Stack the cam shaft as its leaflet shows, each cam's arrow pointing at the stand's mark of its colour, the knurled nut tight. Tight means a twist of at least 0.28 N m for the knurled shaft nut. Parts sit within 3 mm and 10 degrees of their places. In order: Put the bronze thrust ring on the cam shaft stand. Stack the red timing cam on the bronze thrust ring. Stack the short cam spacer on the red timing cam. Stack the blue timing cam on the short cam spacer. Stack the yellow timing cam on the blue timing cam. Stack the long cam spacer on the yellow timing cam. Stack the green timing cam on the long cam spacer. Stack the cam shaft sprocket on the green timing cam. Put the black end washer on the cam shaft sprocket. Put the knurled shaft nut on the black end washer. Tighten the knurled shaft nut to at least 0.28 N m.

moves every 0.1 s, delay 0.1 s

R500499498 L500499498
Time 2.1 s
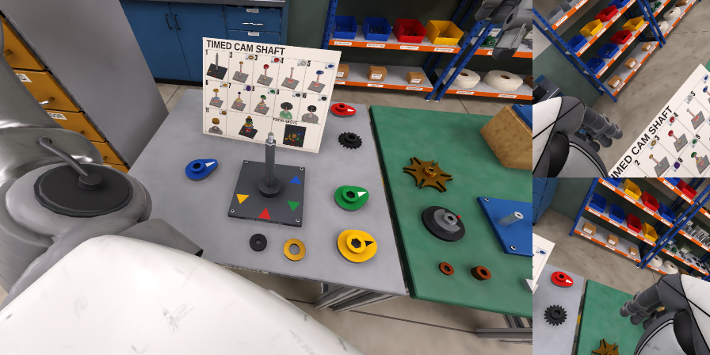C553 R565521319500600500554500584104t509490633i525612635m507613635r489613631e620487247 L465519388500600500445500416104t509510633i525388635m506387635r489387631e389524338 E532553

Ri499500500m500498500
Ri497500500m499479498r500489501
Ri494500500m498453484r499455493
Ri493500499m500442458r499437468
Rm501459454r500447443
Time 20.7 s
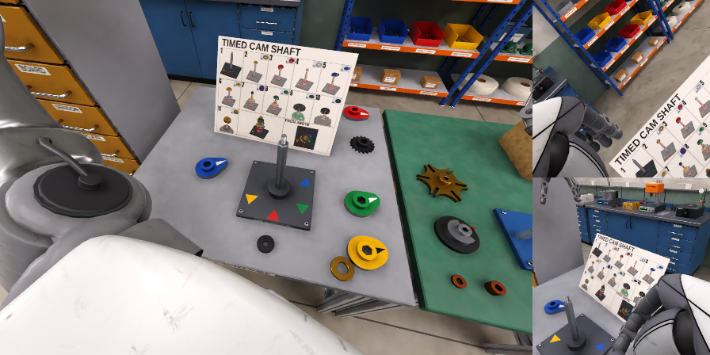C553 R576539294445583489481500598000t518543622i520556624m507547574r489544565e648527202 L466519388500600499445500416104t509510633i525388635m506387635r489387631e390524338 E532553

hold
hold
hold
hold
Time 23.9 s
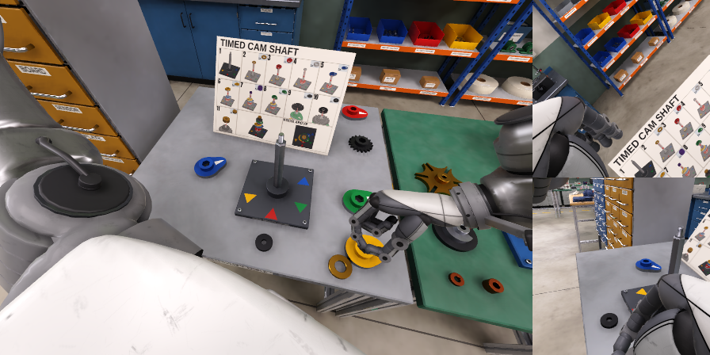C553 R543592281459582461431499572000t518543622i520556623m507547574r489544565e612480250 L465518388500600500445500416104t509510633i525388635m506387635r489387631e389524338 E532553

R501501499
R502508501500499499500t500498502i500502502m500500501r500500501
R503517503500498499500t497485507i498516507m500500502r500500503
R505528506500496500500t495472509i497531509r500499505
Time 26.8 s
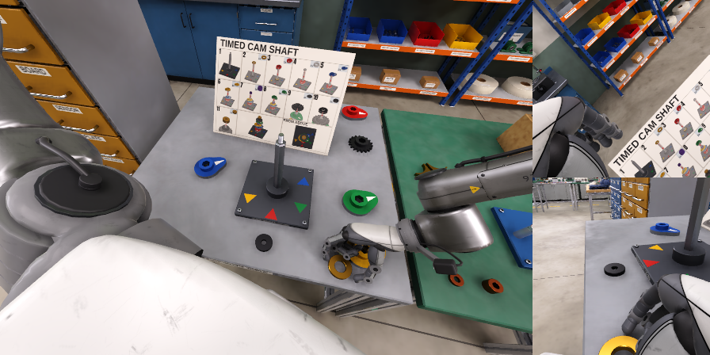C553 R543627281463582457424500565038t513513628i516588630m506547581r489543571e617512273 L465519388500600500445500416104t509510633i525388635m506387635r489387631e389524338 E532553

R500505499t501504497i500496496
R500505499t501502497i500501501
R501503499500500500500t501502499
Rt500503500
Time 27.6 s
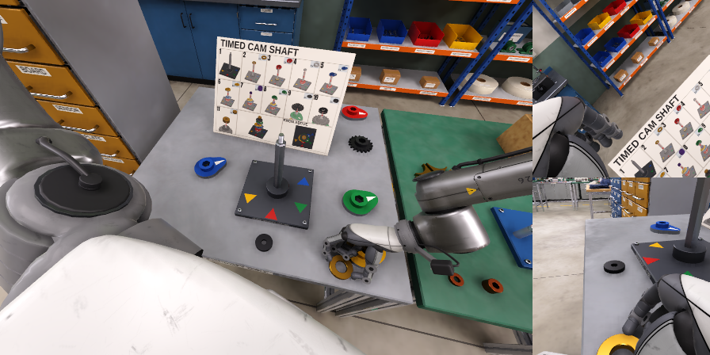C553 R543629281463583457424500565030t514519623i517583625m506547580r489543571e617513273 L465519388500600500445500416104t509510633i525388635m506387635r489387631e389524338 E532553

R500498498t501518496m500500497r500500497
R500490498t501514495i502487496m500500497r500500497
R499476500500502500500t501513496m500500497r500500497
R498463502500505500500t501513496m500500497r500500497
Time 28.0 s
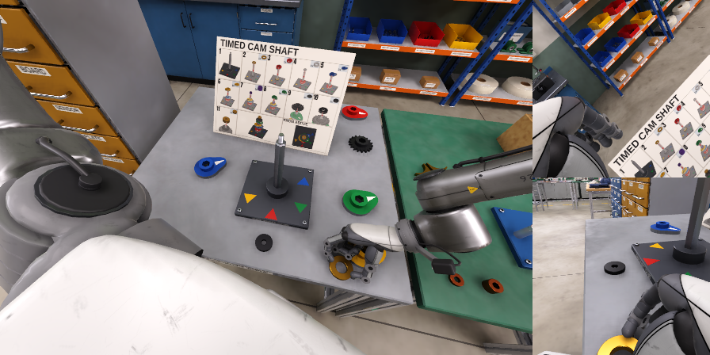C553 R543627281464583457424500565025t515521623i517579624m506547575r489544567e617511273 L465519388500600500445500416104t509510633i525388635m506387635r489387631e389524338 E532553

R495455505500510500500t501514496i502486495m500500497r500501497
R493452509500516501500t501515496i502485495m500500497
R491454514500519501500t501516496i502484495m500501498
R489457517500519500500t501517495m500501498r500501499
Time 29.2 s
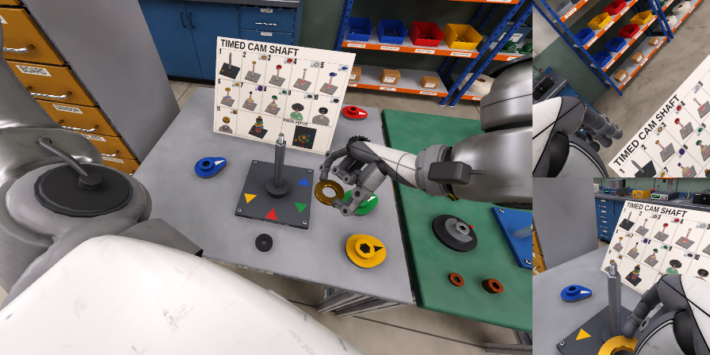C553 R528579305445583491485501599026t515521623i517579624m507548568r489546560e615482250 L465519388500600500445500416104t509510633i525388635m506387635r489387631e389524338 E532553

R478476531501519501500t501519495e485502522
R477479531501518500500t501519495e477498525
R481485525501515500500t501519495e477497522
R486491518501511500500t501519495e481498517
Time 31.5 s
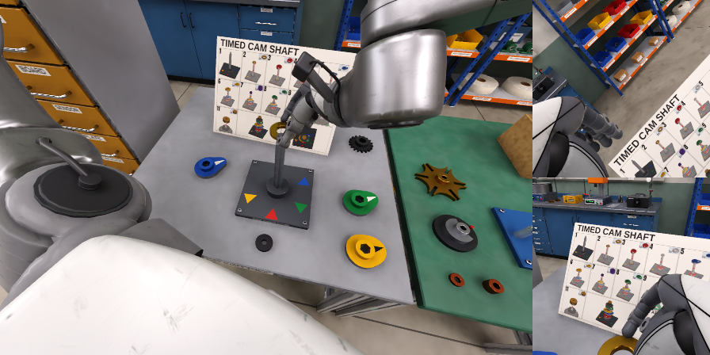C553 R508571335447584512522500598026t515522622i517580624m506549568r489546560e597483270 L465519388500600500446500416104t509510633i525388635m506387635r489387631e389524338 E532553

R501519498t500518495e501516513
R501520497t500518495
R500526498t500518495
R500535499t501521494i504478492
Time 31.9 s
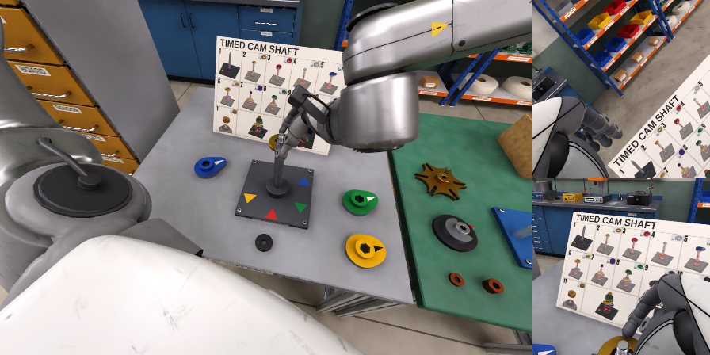C553 R508579335446584512522500598026t515522622i517579624m506549568r489546560e596490276 L465518388500600500445500416104t509510633i525388635m506387635r489387631e389524338 E532553

R501542499t501521494
R501546498t501521494e502542522
R501547497t501521494e500544521
R500546497t501521494e502544518
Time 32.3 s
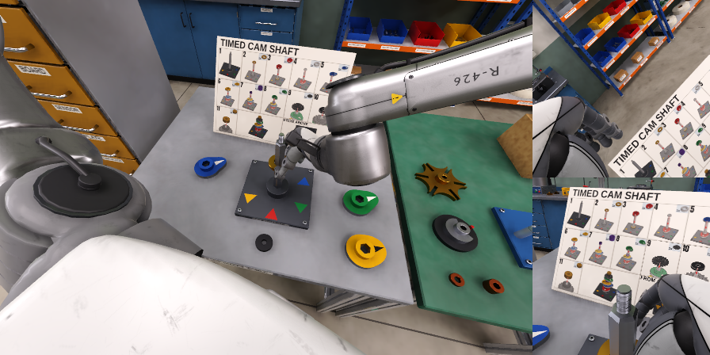C553 R508598335446584512522500598026t515522622i518579625m506549568r489546560e598505284 L465518388500600500445500416104t509510633i525388635m506387635r489387631e389524338 E532553

R501545498t501521494e502545515
R501538498t501521494e501538511
R501527498t501521494e500527507
R501515498t501521494
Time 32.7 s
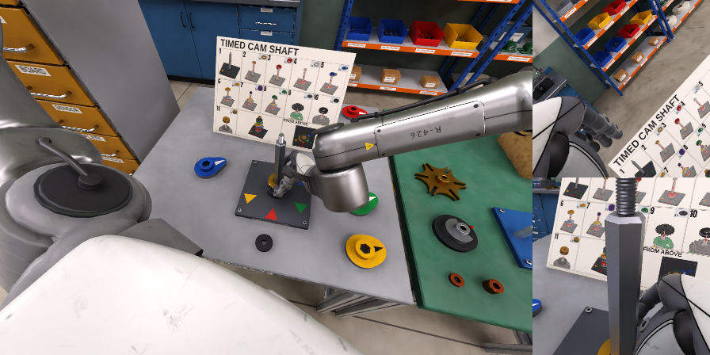C553 R508616335446583512522500598026t515522622i518580625m506549568r489546560e599523291 L465519388500600500445500416104t509510633i525388635m506387635r489387631e389524338 E532553

R500506498t501521494
Rt501521494
Rt501521494
Rt501521494
Rt501521494 L501501504500501500500
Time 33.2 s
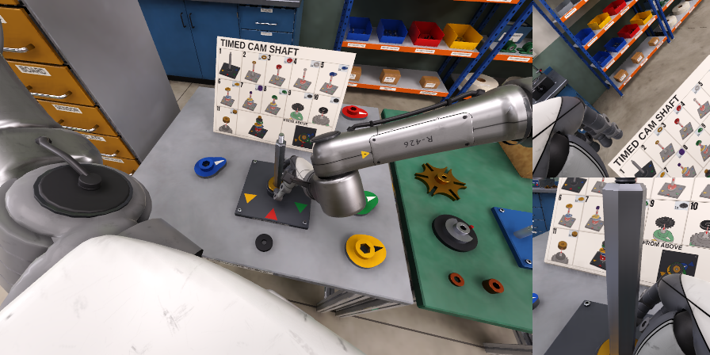C553 R509619335446584513522500597026t515522622i518580625m506549568r489546560e599527292 L465518388500600500445500416104t509510633i525388635m506387635r489387631e389524338 E532553

Rt501521494 L501503514500503500500
R500500499t501521494 L501506527500505500500
Rt501521494 L502509539500506500500
Rt501521494 L502510545501507500500
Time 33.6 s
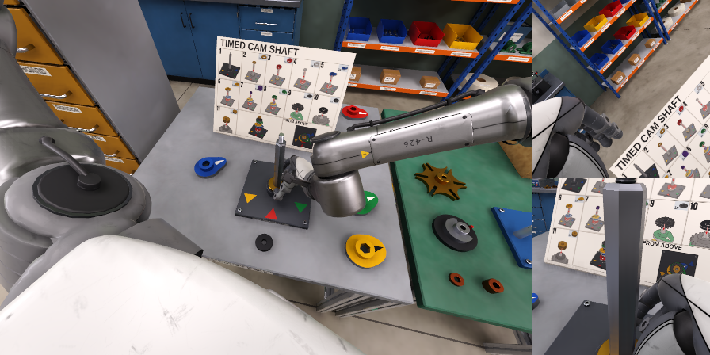C553 R509619335447584513522500597026t515522622i518580625m506549568r489546560e599527292 L465520395500600499442499418104t509510633i525388635m506387635r489387631e392527342 E532553

Rt501521494 L502510548501508500500
Rt501521494 L502510548501508500500
Rt501521494 L503510548501507500500
Rt501521494 L503511548502507501500
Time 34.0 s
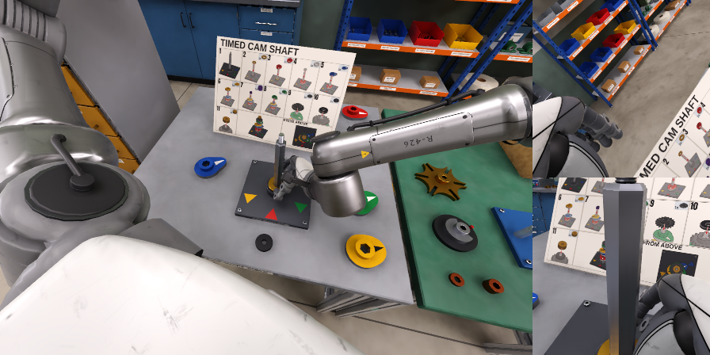C553 R509618335447584513522500597026t515522622i518579625m506549568r489546560e599527292 L466525415500600498433499425104t509510633i525388635m506387635r489387631e403532351 E532553

Rt501521494 L502513548502508501500
Rt501521494 L502515547502508500500
Rt501521494 L502518546502508500500
Rt501521494 L502521543502508500500
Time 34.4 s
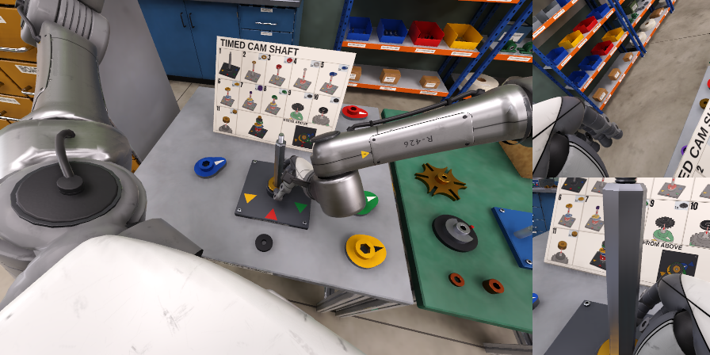C553 R509618335447584513522500597026t515522622i518579625m506549568r489546560e599527292 L468531435500600498425499434104t509510633i525388635m506387635r489387631e417534360 E532553

Rt501521494 L502525540502507500500
Rt502521494 L501524532502506501500
Rt502521494 L501520521502505501500
Rt502521494 L501512510
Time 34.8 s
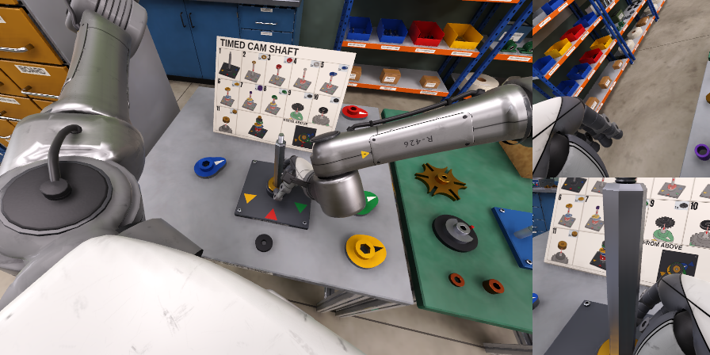C553 R508618335447584513522500597026t515522622i518579625m506549568r489546560e599527291 L468541452501600499419500442104t509510633i525388635m506387635r489387631e433531364 E532553

Rt502521494 L500505503
Rt502521494 L500500499
Rt502521494
Rt502521494
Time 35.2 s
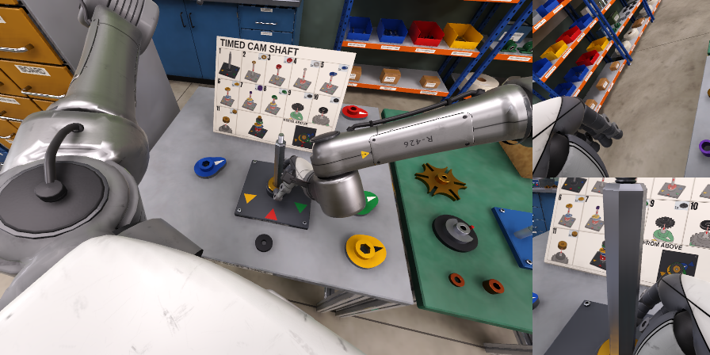C553 R508618335447584513522500597026t515522622i518580625m506549568r489546560e599527291 L469545455500600500417500444104t509510633i525388635m506387635r489387631e437530365 E532553

Rt502521494
Rt502521494
Rt502521494 L501498496
Rt502521494 L501498495
Rt502521494
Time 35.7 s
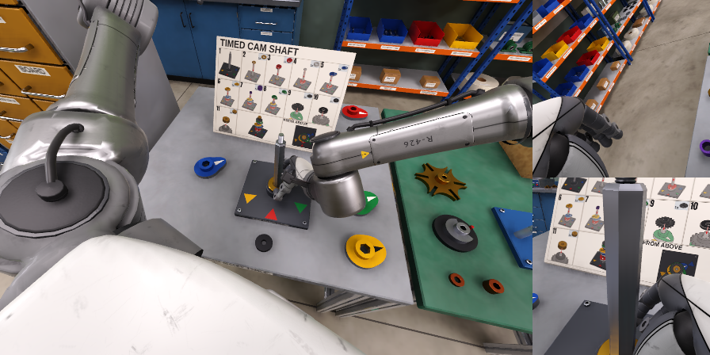C553 R508618335447584513522500597026t515522622i518580625m506549568r489546560e599527291 L469544455500600500417500444104t509510633i525388635m506387635r489387631e437531365 E532553

Rt502521494i502478492 L500499497
Rt502521494
Rt502519495i502480493
Rt501509498i501491497 L505499490499502500500
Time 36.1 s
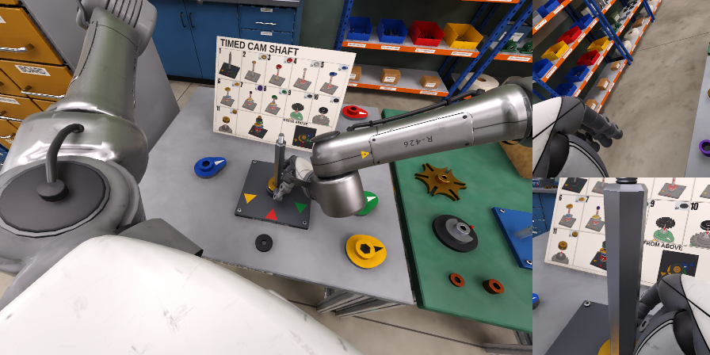C553 R508618335447584513522499597026t515522622i517579625m506549568r489546560e599527291 L469544455500600500417500444104t509510633i525388635m506387635r489387631e436531365 E532553

R501500498t500500499i501500500 L512498480498503499500
R507497497t500499500i501501500 L519497469498505498500
R516493495 L525495459497506498500e478516496
R523489494t500498500i500502500 L529494453495508497500
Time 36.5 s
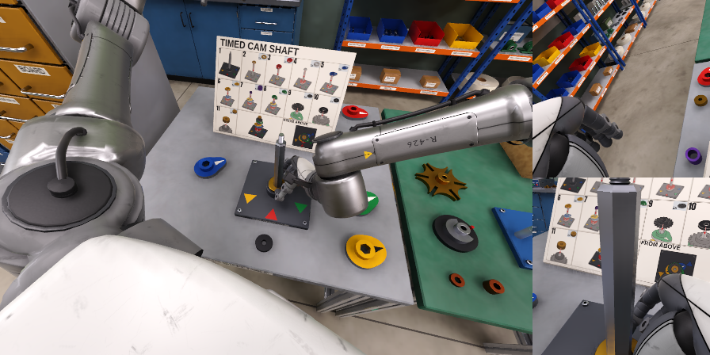C553 R510618334447584513522500597027t515521622i518580625m506549568r489546560e600527291 L474544446501600498414500448104t509510633i525388635m506387635r489387631e431536364 E532553

R527487493t499496501i499504500m500499504r500499503 L530493451495508497500
R529486493500501501500t499493505i499506503m500498507r500498506 L530493452495508497500
R529485492500503501500t498491508i499507506m500498508r500497507e521483480 L529493453494508497500
R534482491500506500500t497489508i499506507m500499507r500498507 L530494453494508497500
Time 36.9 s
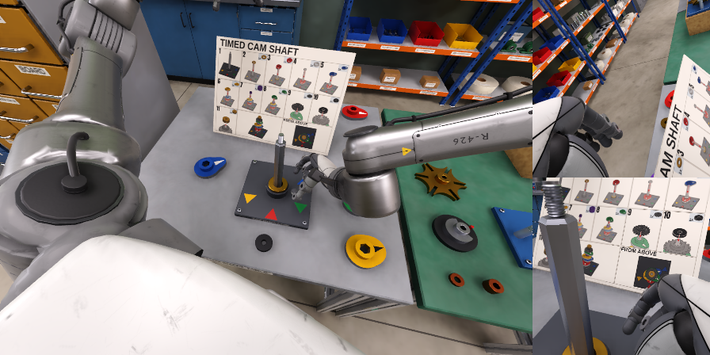C553 R521613332446583513524500597034t514516625i517586627m506547573r489545565e609522284 L486542426503600492409500458104t509510633i525388635m506387635r489387631e422541362 E532553

R541478489500509500500t499495505i500505505m500500505 L530494453494508497500
R545476487500510500500t500498501i500503502m500500504r500500503 L530496452494508498500
R546475487500511500500t500499500e524475462 L531497452494508498500
R545474487500511500500t500499500e521474460 L530501453494508498500
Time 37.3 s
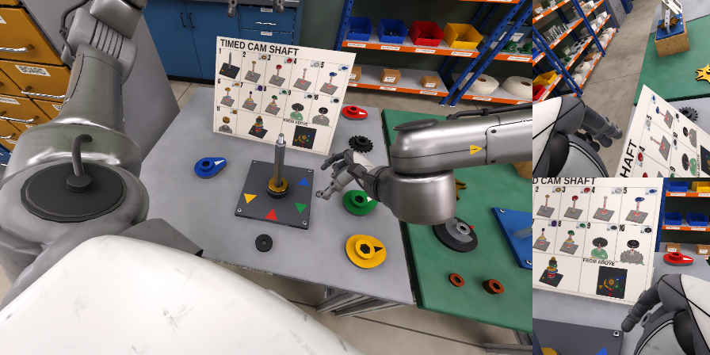C553 R538604327448583520536499593044t512509631i517592633m506547580r489543571e620513271 L498540407505599484405499469104t509510633i525388635m506387635r489387631e421544362 E532553

R544474487500511500500t500501500e519475458 L529505455495508498500
R544474487499511500500 L524508463495507498500
R545474487499511500500t500501500 L517509473496505499500
R545474487500511500500 L509506484
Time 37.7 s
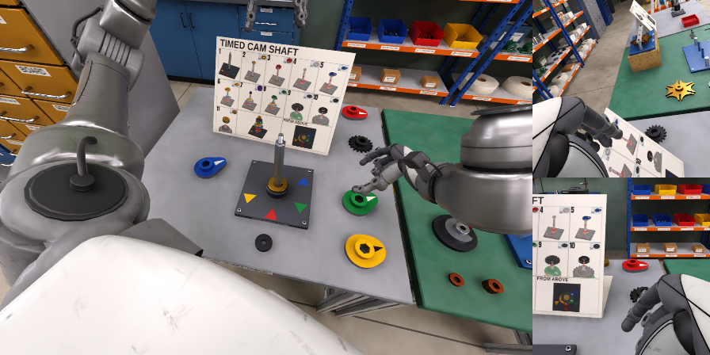C553 R557593322451583528550500586043t512510631i517592633m506547580r489543571e628503252 L509543390505597478402500479104t509510633i525388635m506387635r489387631e423548363 E532553

R545474488500512500500e510481451 L504502493499501499500
R546475487500512500500e507482451
R545475487500511500500e506485450
R545476487500511500500e505490451 L500499498
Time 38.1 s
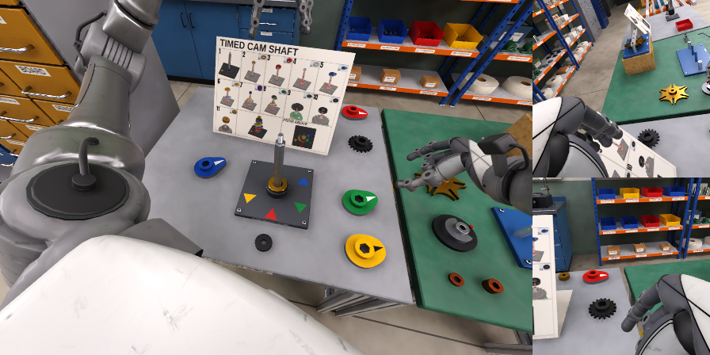C553 R576583317456582537564500577043t512510632i517592633m506547580r489543571e632495231 L510544388505597476402500480104t509510633i525388635m506387635r489387631e423550363 E532553

R545478488500511500500e503495454
R539483490500509499500
R528489492500507499500
R516495495
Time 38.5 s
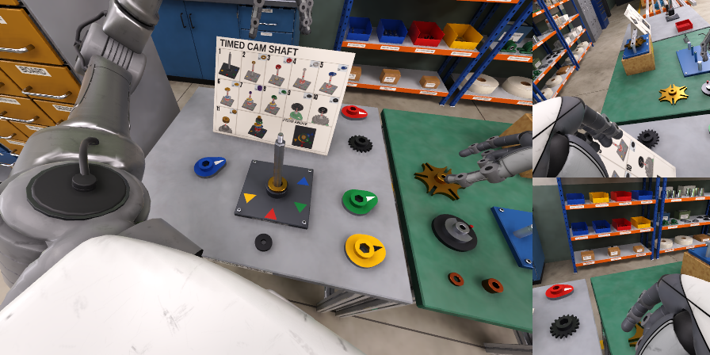C553 R592575313461582542573500568043t512510632i517592633m506547580r489543571e634493211 L510544388505597476402500480104t509510633i525388635m506387635r489387631e423550363 E532553

hold
hold
hold
hold
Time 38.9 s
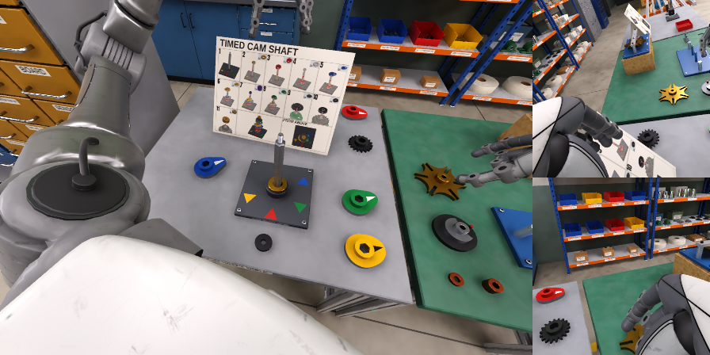C553 R596574312463582543576499565043t512510632i517592633m506547580r489543571e634493207 L510544388505597476402500480104t509510633i525388635m506387635r489387631e423550363 E532553

R500499499
L500499499
L499499500
hold
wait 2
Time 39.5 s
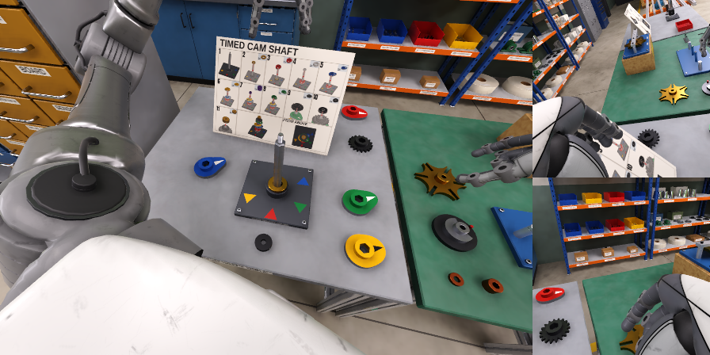C553 R596574312463582543576499565043t512510632i517592633m506547580r489543571e634493207 L510544388505597476402500480104t509510633i525388635m506387635r489387631e423550363 E532553

B500500502
B500500509
B500500521
B500500536
B500500549
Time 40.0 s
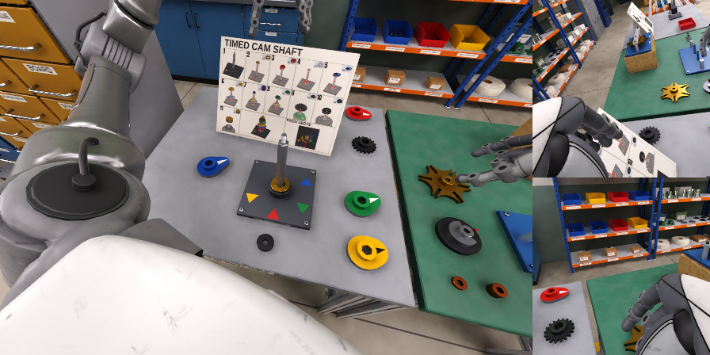C553 R596574312463582543576499565043t512510632i517592633m506547580r489543571e634493209 L510544388505597476402500480104t509510633i525388635m506387635r489387631e421550363 E532553

B500500559
B500500567
B500500574
B500500577
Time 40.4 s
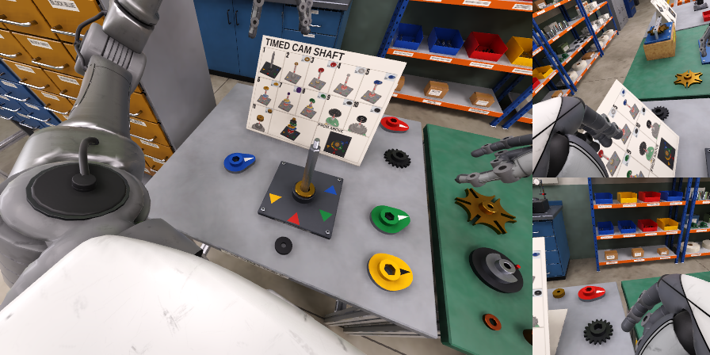C553 R596574312463582543576499565043t512510632i517592633m506547580r489543571e634493207 L510544388505597476402500480104t509510633i525388635m506387635r489387631e423550363 E532553

B500500578
B500500575
B500500570
B500500562
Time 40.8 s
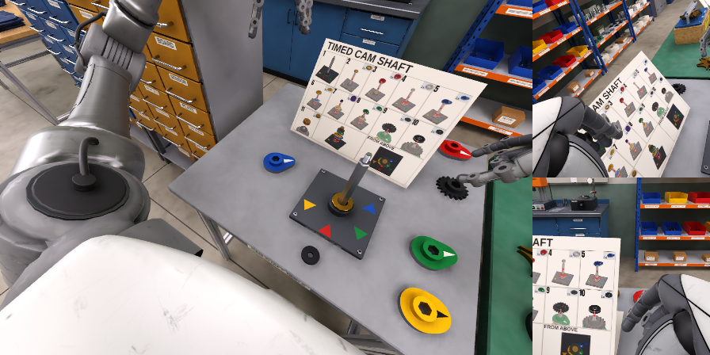C553 R596574312463582543576499565043t512510632i517592633m506547580r489543571e634493207 L510544388505597476402500480104t509510633i525388635m506387635r489387631e423550363 E532553

L501499498 B500500553
B500500541
B500500527
B500500513
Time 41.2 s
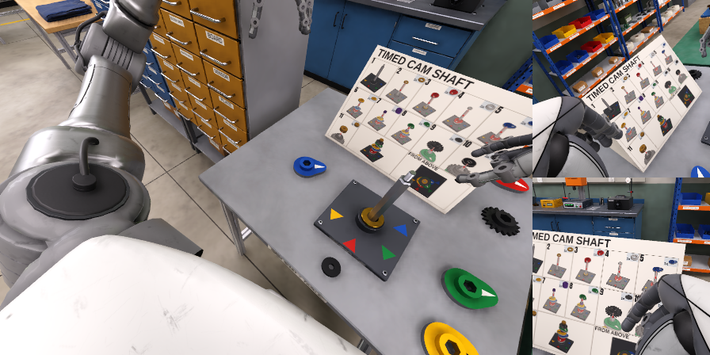C553 R596574312463582543576499565043t512510632i517592633m506547580r489543571e634493207 L510544388505597476402500480104t509510633i525388635m506387635r489387631e423550363 E532553

hold
hold
hold
hold
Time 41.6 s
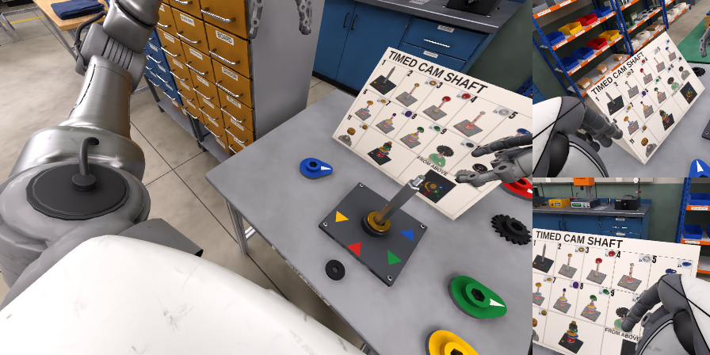C553 R596574312463582543576499565043t512510632i517592633m506547580r489543571e634493207 L510544388505597476402500480104t509510633i525388635m506387635r489387631e423550363 E532553

hold
E486500
E459500
E424500
E393500
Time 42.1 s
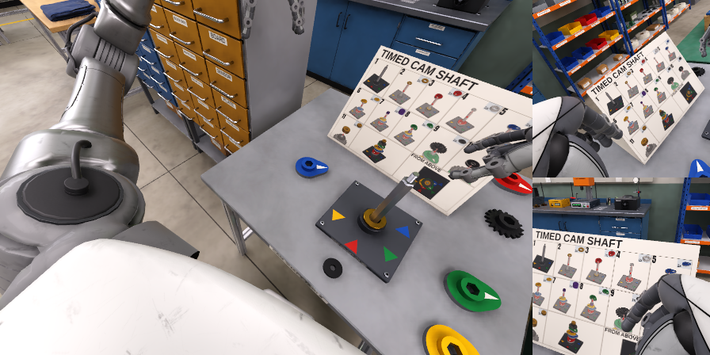C553 R592574317461582541572499569043t512510632i517592633m506547580r489543571e635493214 L502544388506597477403500475104t509510633i525388635m506387635r489387631e416550359 E529553

E375500
E375500
E392500
E425500
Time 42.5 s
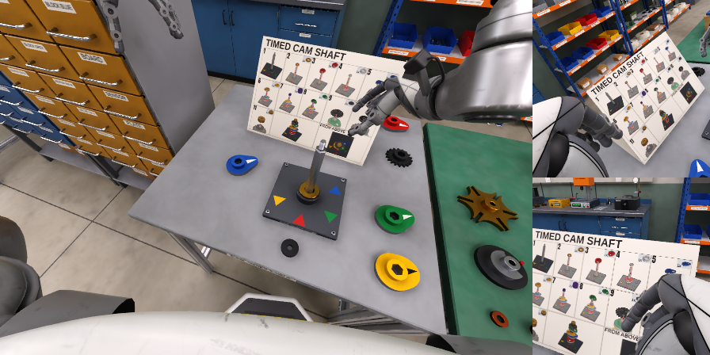C553 R543574350446582519533499594043t512510632i517592633m506547580r489543571e629493278 L431544373516597482425500434104t509510633i525388635m506387635r489387631e368550308 E502553

hold
hold
hold
hold
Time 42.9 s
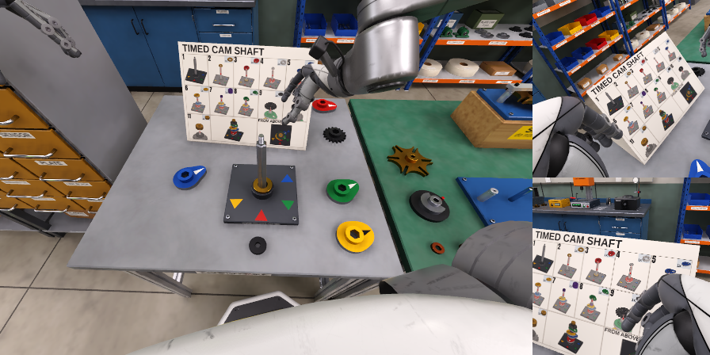C553 R513574358443582505508499600043t512510632i517592633m506547580r489543571e614493309 L399544351520597487444500417104t509510633i525388635m506387635r489387631e354550273 E487553

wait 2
R502500500i500499500
R512502503500502500500t501504496i500496496
R523506507500503500500t501505495i499494495
R535509513500505500500t501504495i499495495
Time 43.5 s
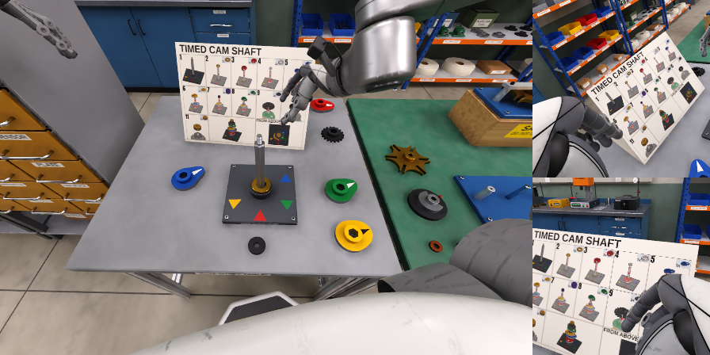C553 R514574358444582505508499600041t512511631i517590632m506547580r489543571e614494310 L397544350520597487445500416104t509510633i525388635m506387635r489387631e353550271 E487553

R543512519500506500500t501504495i500496496e525516483
R546514524500507500500t500505500i501495500m500500499e523516484
R544514527500508500500t500500501i500500499m500501500e522520487
R542513530500508500500t500501500i500500499
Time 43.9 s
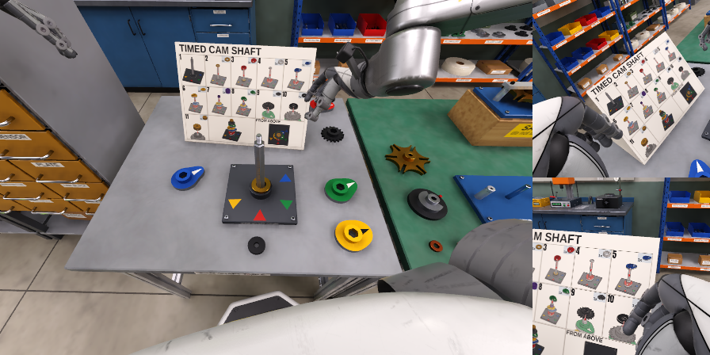C553 R530579366444582509516500599032t514517625i516584626m506547580r489543571e624501302 L397544350520597487445500416104t509510633i525388635m506387635r489387631e353550271 E487553

R540514533500507500500t500506500i501494498m500500499r500500499
R537514535500507500500t500500498i500500499m500499500r500500501
R535515537500508500500t500501499i500499499r500500501e501511507
R532515539501508499500t500497498i499504500m500500501r500500501e497510513
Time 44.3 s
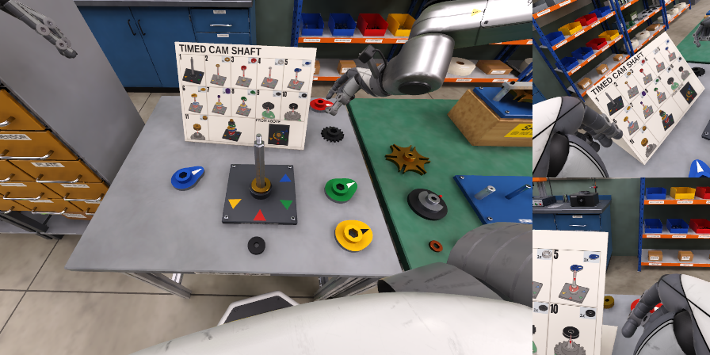C553 R547585380445582515526500597027t514520626i517580625m506547579r489543571e630507299 L397544350520597487445500416104t509510633i525388635m506387635r489387631e353550271 E487553

R529516541501508499500
R525517542501508500500
R522518543501508500500
R517519545500507500500
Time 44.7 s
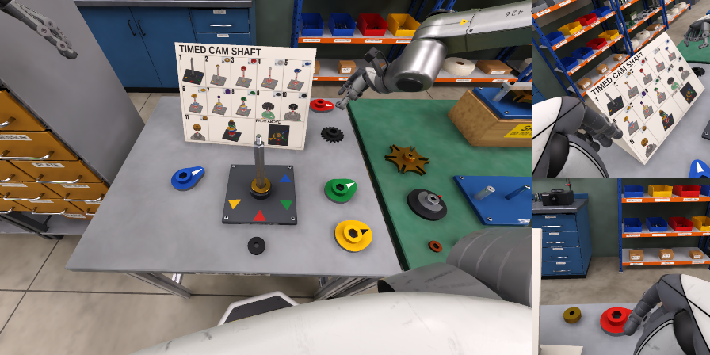C553 R560593397447582520536500593032t514517624i516584625m506547580r489543572e628511306 L397544350520597487445500416104t509510633i525388635m506387635r489387631e353550271 E487553

R513521546500507500500
R508523546501508500500e470512537
R503524545501508500500
R497525544501508499500
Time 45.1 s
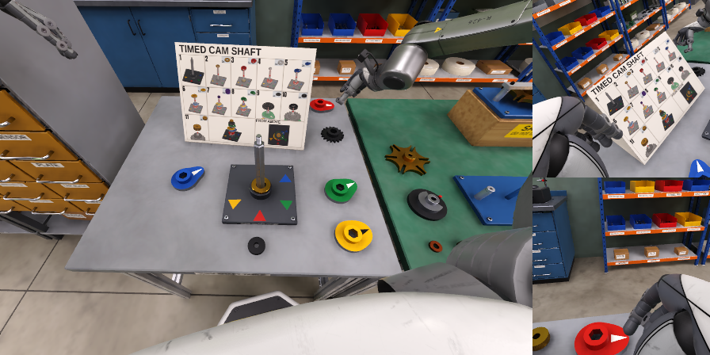C553 R566603416449582525546501589032t514517624i516584625m506547580r489543572e619515318 L397544350520597487445500416104t509510633i525388635m506387635r489387631e353550271 E487553

R493526541501508499500
R490522531501506500500
R491515520501504500500
R494506510
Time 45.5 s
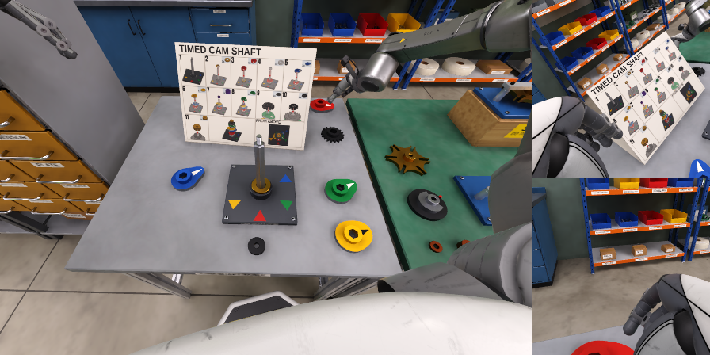C553 R565614433452583529554501584032t514517624i516584625m506547580r489543572e607524331 L397544350520597487445500416104t509510633i525388635m506387635r489387631e353550271 E487553

hold
R499499499501501500500
hold
hold
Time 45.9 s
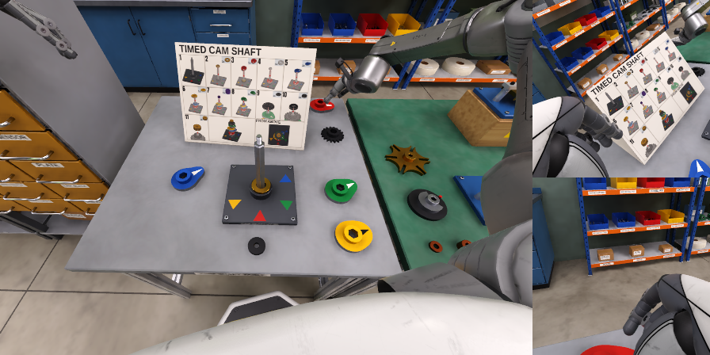C553 R564616436453583531555500583032t514517624i516584625m506547580r489543572e604526334 L397544350520597487445500416104t509510633i525388635m506387635r489387631e353550271 E487553

R492505503
R486512507
R485517507
R489517505
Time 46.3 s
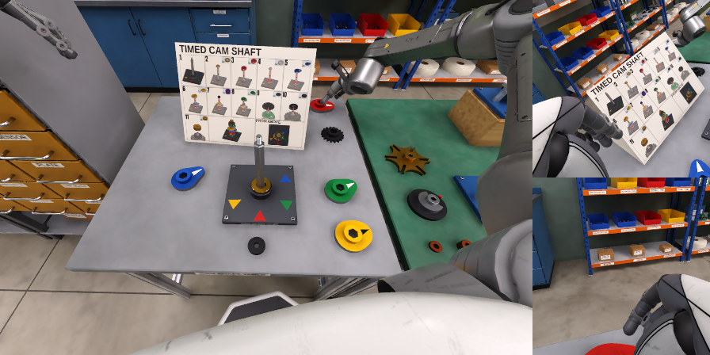C553 R561618438453583531555500583032t514517624i516584625m506547580r489543572e601528336 L397544350520597487445500416104t509510633i525388635m506387635r489387631e353550271 E487553

R494515501e487511508
R499512499
R500506498
hold
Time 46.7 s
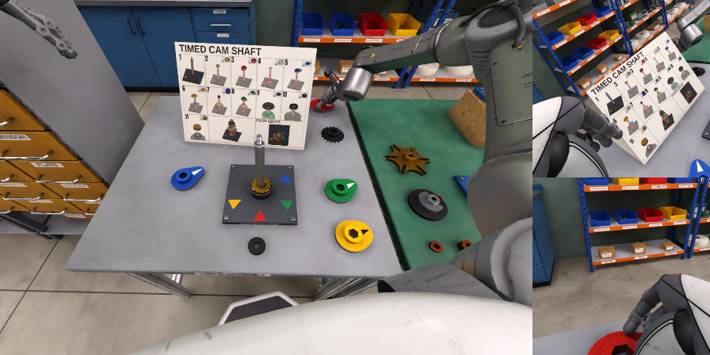C553 R558625439453583531555500583032t514517624i516584625m506547580r489543572e597532339 L397544350520597487445500416104t509510633i525388635m506387635r489387631e353550271 E487553

hold
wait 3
R499499498
hold
hold
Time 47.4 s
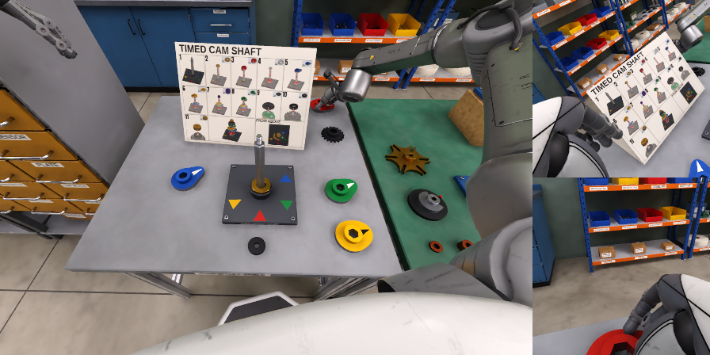C553 R558626439453582531556500583032t514517624i516584625m506547580r489543572e597533339 L397544350520597487445500416104t509510633i525388635m506387635r489387631e353550271 E487553

hold
Rt501504499i501497499
R501500498t501505499i501495499
hold
R501501498i500497499
